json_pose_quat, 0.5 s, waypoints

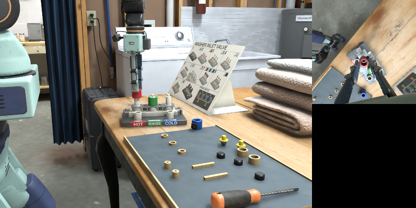R 420 316 896, 1 0 -100, 51 86 1, 34. Camera 160 -765 1112, 28 93 -25, 96 -29 0
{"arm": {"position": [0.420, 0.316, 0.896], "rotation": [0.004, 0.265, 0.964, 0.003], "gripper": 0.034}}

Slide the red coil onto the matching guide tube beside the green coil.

{"arm": {"position": [0.420, 0.316, 0.885], "rotation": [0.000, 0.269, 0.963, 0.003], "gripper": 0.030}}
